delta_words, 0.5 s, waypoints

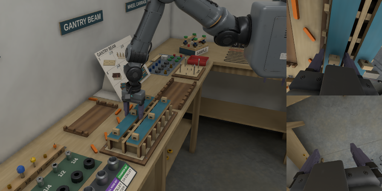R 830 697 1527, 0 100 0, 85 0 -52, 94. L -49 620 1016, -1 100 0, 92 1 -40, 60. Base. Camera 1551, 0 46 89, 100 1 0

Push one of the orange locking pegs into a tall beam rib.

R right 0 L left 31 up 55 away 37 tipaway 0 close 14 B500500500
